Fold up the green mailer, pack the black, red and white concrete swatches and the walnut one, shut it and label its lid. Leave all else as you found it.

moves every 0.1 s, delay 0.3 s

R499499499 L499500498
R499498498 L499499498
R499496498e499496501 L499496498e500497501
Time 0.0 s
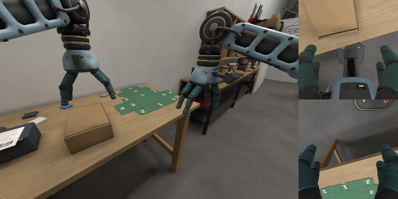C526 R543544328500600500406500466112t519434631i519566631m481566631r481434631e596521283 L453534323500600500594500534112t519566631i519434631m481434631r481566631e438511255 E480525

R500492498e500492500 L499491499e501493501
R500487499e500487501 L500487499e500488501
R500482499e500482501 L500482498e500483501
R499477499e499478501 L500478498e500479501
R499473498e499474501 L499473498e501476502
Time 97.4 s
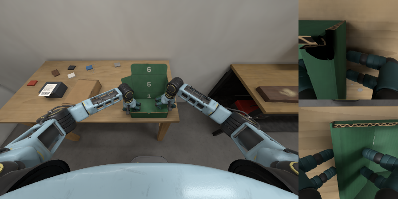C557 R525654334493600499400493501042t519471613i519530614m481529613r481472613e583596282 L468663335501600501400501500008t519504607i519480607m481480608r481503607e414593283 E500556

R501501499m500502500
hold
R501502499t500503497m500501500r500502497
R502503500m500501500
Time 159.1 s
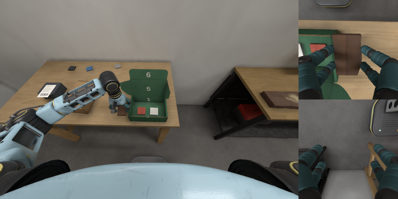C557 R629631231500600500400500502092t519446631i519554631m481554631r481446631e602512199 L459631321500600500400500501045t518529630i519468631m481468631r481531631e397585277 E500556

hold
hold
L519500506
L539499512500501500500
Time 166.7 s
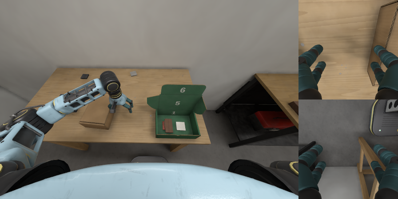C557 R629631231500600500400500502092t519446631i519554631m481554631r481446631e605512197 L460631321500600500400500508092t518554631i519446631m481446631r481554631e400585275 E500556

B540563499
B540563499
B539561499
B537560498
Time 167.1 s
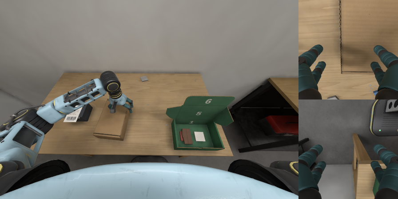C557 R630631231500600500400500502092t519446631i519554631m481554631r481446631e605513197 L460631321500600500400500508092t518554631i519446631m481446631r481554631e401585275 E500556

B536557498
B535555499
B533551499
B530548499
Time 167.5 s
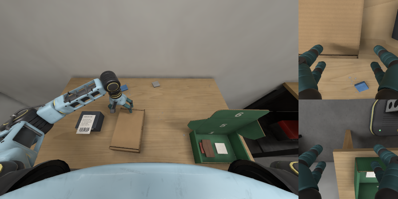C557 R630631231500600500400500502092t519446631i519554631m481554631r481446631e602512198 L460631321500600500400500508092t518554631i519446631m481446631r481554631e398585277 E500556

B527543499
B524539499
B521533499
B518528499
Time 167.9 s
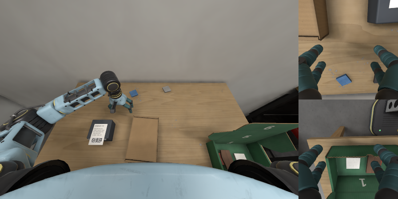C557 R630631231500600500400500502092t519446631i519554631m481554631r481446631e605512197 L460631320500600500400500508092t518554631i519446631m481446631r481554631e400585275 E500556

B514522500
B510517500
B507511500
hold
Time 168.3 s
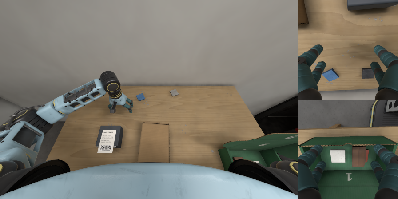C557 R630631231500600500400500502092t519446631i519554631m481554631r481446631e603512198 L460631320500600500400500508092t518554631i519446631m481446631r481554631e398585277 E500556

hold
hold
hold
hold
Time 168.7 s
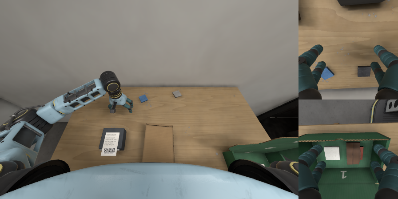C557 R630631231500600500400500502092t519446631i519554631m481554631r481446631e602512198 L460631321500600500400500508092t518554631i519446631m481446631r481554631e398585277 E500556

hold
hold
hold
hold
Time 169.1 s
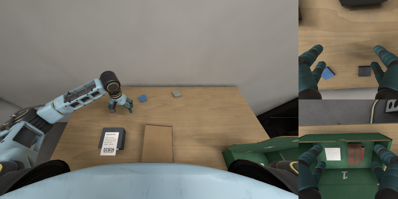C557 R629631231500600500400500502092t519446631i519554631m481554631r481446631e602513199 L460631321500600500400500508092t518554631i519446631m481446631r481554631e397585277 E500556

L491499521
L481500544
L474500562500499500500
L472500567
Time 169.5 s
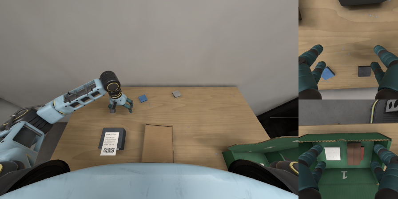C557 R629631231500600500400500502092t519446631i519554631m481554631r481446631e602513199 L459631322500600500400500508092t518554631i519446631m481446631r481554631e398584278 E500556

L471500568
L472504566501499500500
L477522552
L484538535502499500500
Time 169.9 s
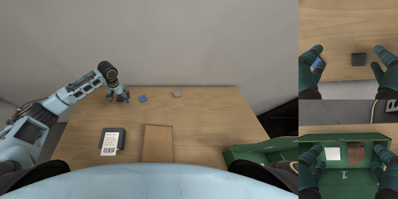C557 R630631231500600500400500502092t519446631i519554631m481554631r481446631e602512199 L451632343500600499400500507092t518554631i519446631m481446631r481554631e403582284 E500556

L491536518
L495522507
hold
hold
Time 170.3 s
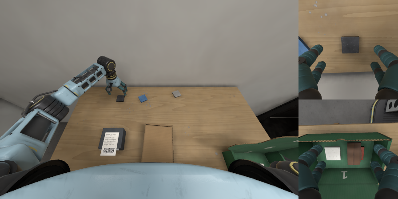C557 R629631231500600500400500502092t519446631i519554631m481554631r481446631e602512198 L445641358500600499400500506092t518554631i519446631m481446631r481554631e411582289 E500556

hold
hold
hold
L500500499
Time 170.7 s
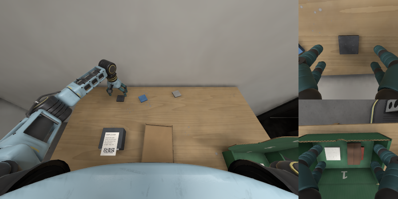C557 R629631231500600500400500502092t519446631i519554631m481554631r481446631e602513199 L445643358500600500400500506092t518554631i519446631m481446631r481554631e411582289 E500556

hold
L500500499
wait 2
L500514500t500488500i500512500m500511500r500489500
L500528499
L500537499t500488500i500512500m500511500r500489500
L499537498t500488500i500512500m500511500r500489500
L499531499t500488500i500512500m500511500r500489500
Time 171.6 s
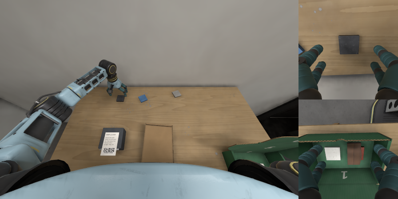C557 R630631231500600500400500502092t519446631i519554631m481554631r481446631e602513199 L445646358500600500400500506076t518546631i519453631m481453631r481548632e413583289 E500556

L499525499t500495500i500511500m500511500r500489500
L499515499t500495500i500505500m500505500r500495500
Lt500499500i500504500m500505500r500500499
L500504499t500493499i500509498m500508498r500492498
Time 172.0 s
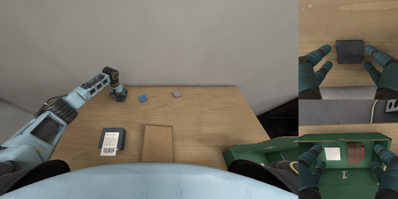C557 R629631231500600500400500502092t519446631i519554631m481554631r481446631e602512199 L445657358500600500400500506051t518534631i519466631m481465631r481536632e416587289 E500556

Lt500483496i500525493m500523494r500475494
Lt500473492i500539485m500537486r500461487
Lt500472491i500540484m500538485r500460486
Lt500474493i500538486m500536487r500463488
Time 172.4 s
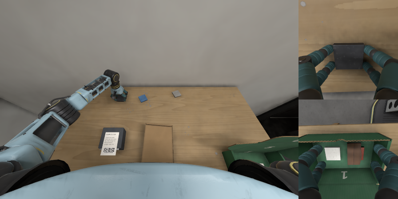C557 R629631231500600500400500502092t519446631i519554631m481554631r481446631e602513199 L445659359500600500400500506051t518534631i519467631m481467631r481536631e417587289 E500556

Lt500476494i500536487m500534488r500466489
Lt500478494i500534488m500532489r500467490
Lt500479495i500533489m500531490r500469491
Li500532490m500530491
L499500499r500470492
L499490499t500480495m500529491
L499476499
L499455500
L500441497e482480503
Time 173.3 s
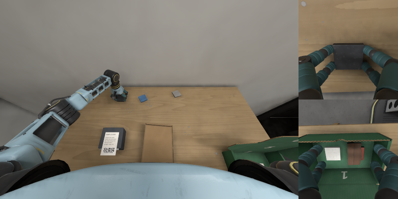C557 R629631231500600500400500502092t519446631i519554631m481554631r481446631e602513199 L445659358500600500400500506049t518533630i519467631m481468631r481534631e416587289 E500556

L503436489500499500500
L507440478
L514457462499498500500
L520474448499498500500
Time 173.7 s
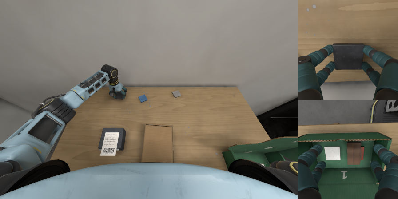C557 R630631231500600500400500502092t519446631i519554631m481554631r481446631e602513198 L445642357500600501400500506049t518533630i519467631m481468631r481534631e411582289 E500556

L524489437499498500500
L526496433499498500500
L526499431499498500500
L525500435499498499500
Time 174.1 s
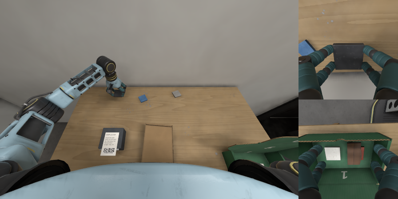C557 R630631231500600500400500502092t519446631i519554631m481554631r481446631e602513199 L451631343500600501400500504049t518533630i519467631m481468631r481534631e403582284 E500556

L518500452
hold
hold
hold
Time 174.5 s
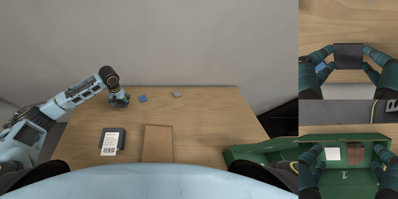C557 R630631231500600500400500502092t519446631i519554631m481554631r481446631e602513199 L459631323500600501400500502049t518533630i519467631m481468631r481534631e398585278 E500556

L500500499499500500500
hold
hold
L499499498 B499499500
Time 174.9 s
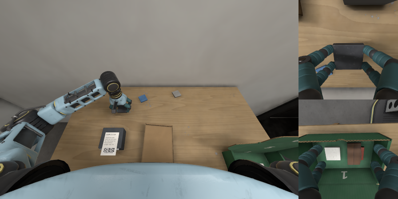C557 R630631231500600500400500502092t519446631i519554631m481554631r481446631e602513199 L460631321500600500400500501049t518533630i519467631m481468631r481534631e398586277 E500556

B496495500
B493488500
B489482500
B484476500
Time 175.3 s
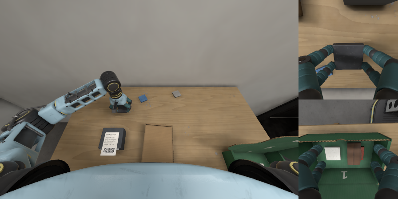C557 R630631231500600500400500502092t519446631i519554631m481554631r481446631e603513198 L460631321500600500400500501049t518533630i519467631m481468631r481534631e399586276 E500556

B480470500
B477465500
L501499499 B474460499
B471455499
